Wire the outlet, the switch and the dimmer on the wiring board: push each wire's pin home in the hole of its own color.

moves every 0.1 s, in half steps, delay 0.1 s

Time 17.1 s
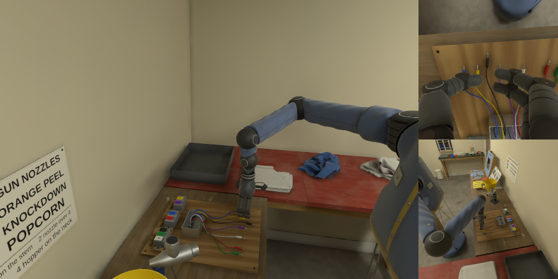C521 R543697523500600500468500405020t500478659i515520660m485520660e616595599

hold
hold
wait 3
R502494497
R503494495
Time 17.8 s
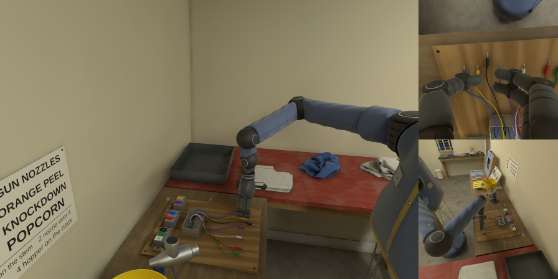C521 R543697523500600500468500405020t500478659i515520660m485520660e616595599

hold
hold
R502502497499508502500e506494502
R504510498501516503500e508482506
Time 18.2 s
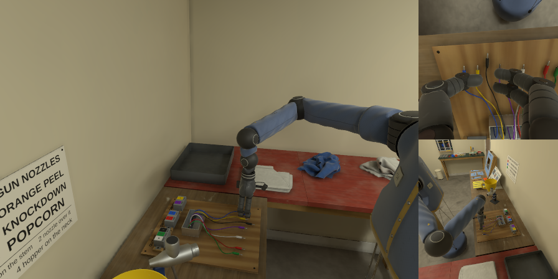C521 R544697523500600500468500405020t500478659i515520660m485520660e616595599

R506516499499522504500e510474507
R506520499498528506500e513478506
R507520500498530506500e515484506
R507524500498530506500e514490505
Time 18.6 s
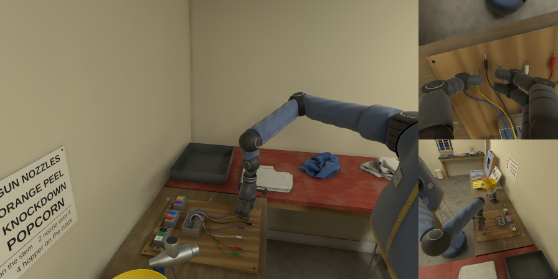C521 R544701523497600500451498413020t500478659i515520660m485520660e617590599

R508530498498530506500e514504505
R507534500498528506500e519514508
R504528501499516504500
R503524499
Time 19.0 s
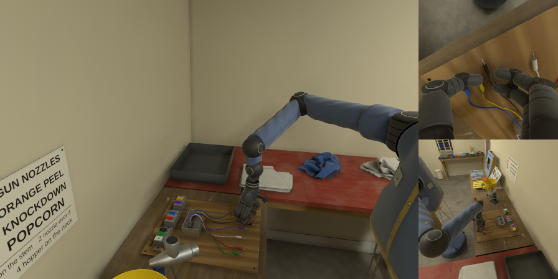C521 R545709523493600499434495425020t500478659i515520660m485520660e619590600

R502520497
R502516497
R502506497
hold
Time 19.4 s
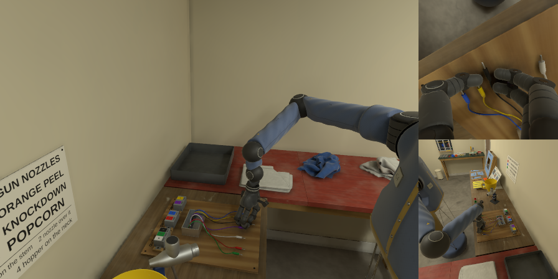C521 R545713523493600499433495426019t500478659i515520660m485520660e619592600

hold
hold
Ri500501501
hold
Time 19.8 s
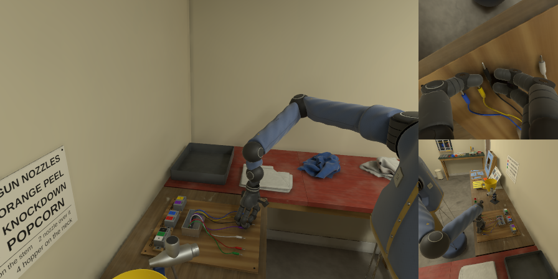C521 R546713523492600499434494426019t500478658i515520660m485520660e619592600

hold
Ri500502501
hold
Rt500505500i500495500m500495500
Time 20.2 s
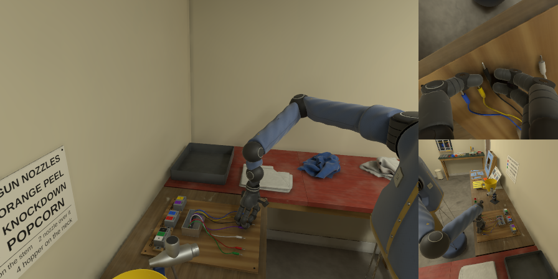C521 R546713523492600499434494425020t500478659i515520660m485520660e619592600

R499496497i500495500
Ri500495500m500495500
Rt500503500i500495500m500495500
Rt500503500i500495500m500495500
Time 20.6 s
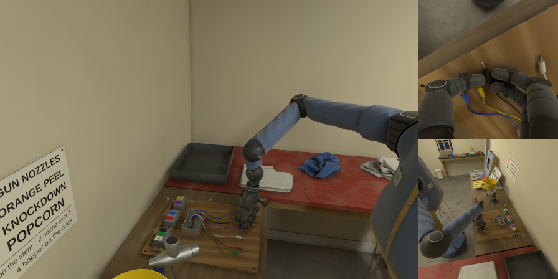C521 R545713523492600499434494425010t500483659i515516660m485515660e619592600

Rt500503500i500495500m500495500
Rt500504500i500495500m500495500
Rt500504500i500495500m500495500
Rt500501500i500495500m500495500
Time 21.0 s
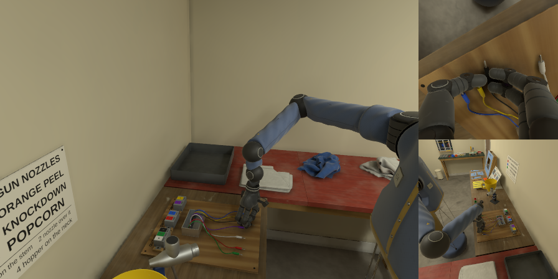C521 R545713523492600499434495425001t500486659i515510660m485510661e619592600

Rt500499499i500500499m500494499
Rt500501499i500498499m500498499
Rt500504498i500497498m500498498
Rt500505498
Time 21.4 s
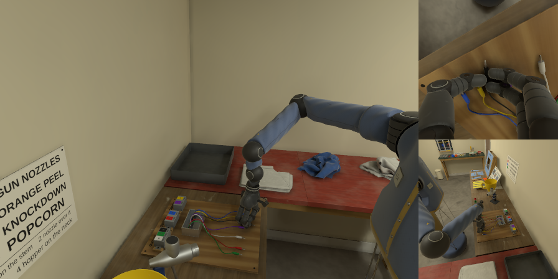C521 R545713523492600499434495425000t500486659i515509660m485506661e619592600

Rt500505498i500496498m500498498
hold
Rt500505497i500495498m500497498
Rt500506497
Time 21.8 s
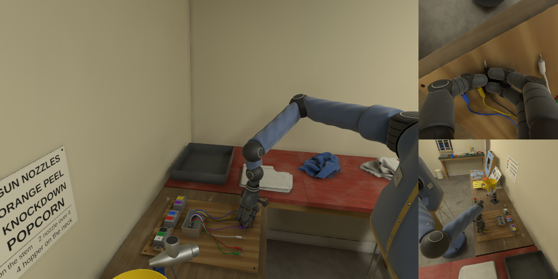C521 R545713523492600499434495425000t500487659i515509660m485506660e619592600

hold
hold
hold
hold
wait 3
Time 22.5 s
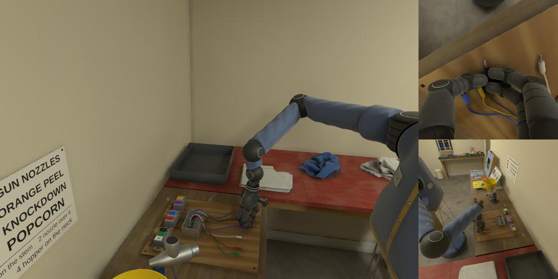C521 R545713523492600499434495425000t500487659i515509661m485506660e619592600

hold
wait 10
R501490498500498500500
R499478497499496502500
R495460497499492504500
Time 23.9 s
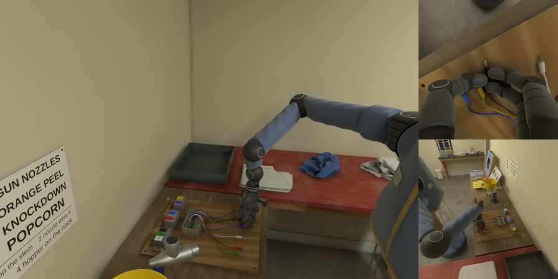C521 R545713523493600499434495425000t500487659i515509661m485506660e619592600

R490444493500486510500
R475438487500478514500
R460440480499474516500e514476507
R449446475500470517500
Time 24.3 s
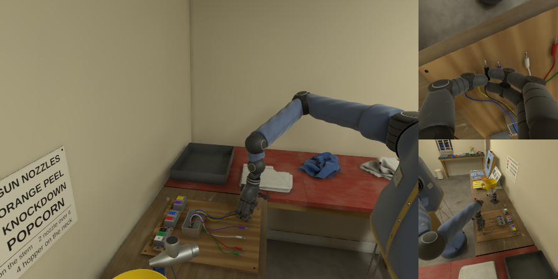C521 R542702522486599498443490418000t500487659i515509661m485506660e623588602

R443454473499468519500
R440460471498468520500
R438464470498468520500
R438466470498468520500
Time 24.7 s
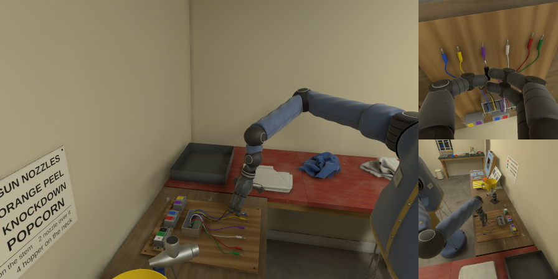C521 R529692517473596492466483408000t500487659i515509661m485506660e622585601

R436468470497468522500
R434472472499468523500e504502501
R434476472500468522500
R432476472498468520500
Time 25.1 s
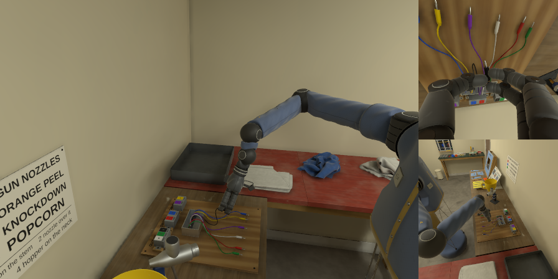C521 R517686511464592484489479403000t500487659i515509661m485506660e621585601

R430480471497468522500
R429482473497468522500
R428486474497468522500
R425488475497468522500e483512493
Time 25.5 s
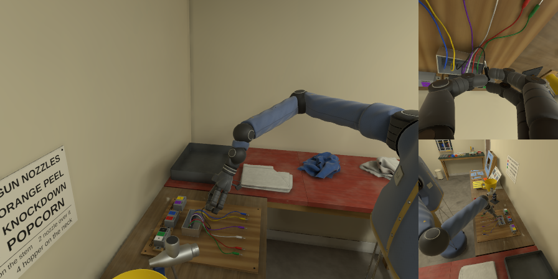C521 R499681504455585472519479404000t500487659i515509661m485506660e617587599

R425490475497468522500
R422494475498468520500
R421498477498468520500
R418504478497468522500
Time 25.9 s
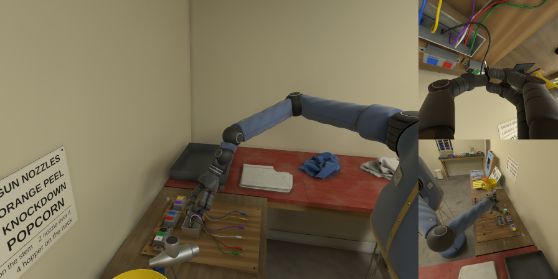C521 R482679499451577459545482413000t500487659i515509661m485506660e610590596

R416508481499470523500e457524475
R416514481499470523500e447524468
R416520481498470520500e437526461
R422528483499472519500e441530459
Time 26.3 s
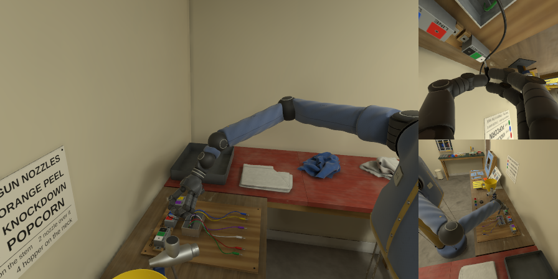C521 R463681494451569446567490426000t500487659i515509661m485506660e600594590

R433532485498474518500e443532459
R455536488498482513500
R477536491499490509500
R493520493501496506500
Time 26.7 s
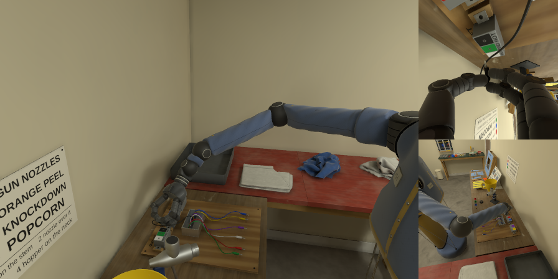C521 R448688491455562436581498441000t500487659i515509661m485506660e588599582

R499504497
hold
hold
hold
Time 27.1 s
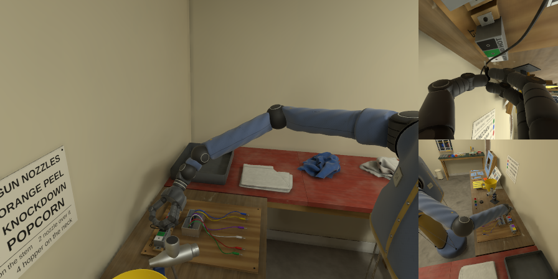C521 R447691490455561435582500443000t500487659i515509661m485506660e587601581

hold
hold
R508504498
R513510499
R513514502
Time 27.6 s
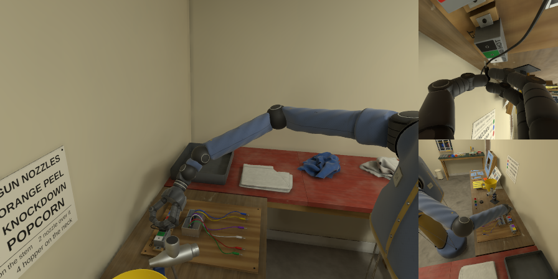C521 R448692490455562436582500443000t500487659i515509661m485506660e587601581

R509514504
R509512504
R507506505
R505504503
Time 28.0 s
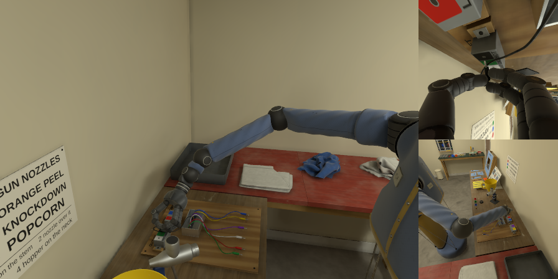C521 R450695491455561436582500443000t500487659i515509661m485506660e588603582

R504502501
R504502501
R505502503
R505502506
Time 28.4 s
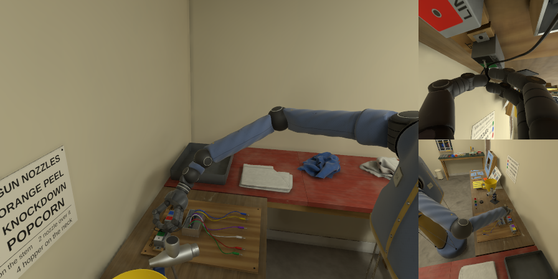C521 R450696492455561436582500442000t500487659i515509661m485506660e589604582

R503498507
R503494507501500498500
R503492509502500497500
R504494512505500496500
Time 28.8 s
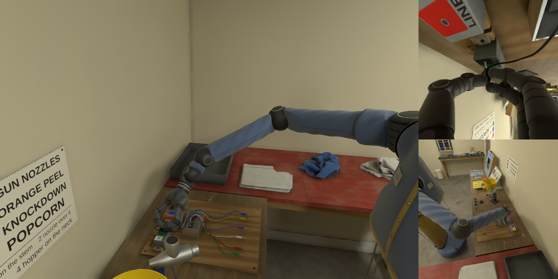C521 R451696494455562436582500443000t500487659i515509661m485506659e590603583

R507494515505500496500
R507498515505500496500
R507500515505500496500
R505504511505500496500
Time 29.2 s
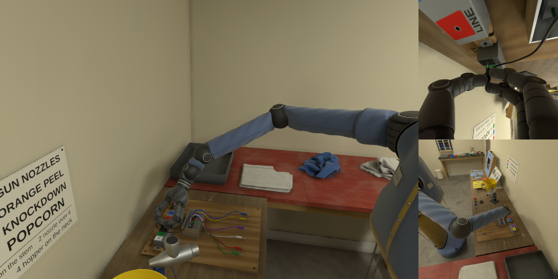C521 R452695497457565438582500443000t500487660i515511663m485504658e590601583

R504506505504500498500
R503504499
Rt500505497i500496498m500498500
Ri500498499
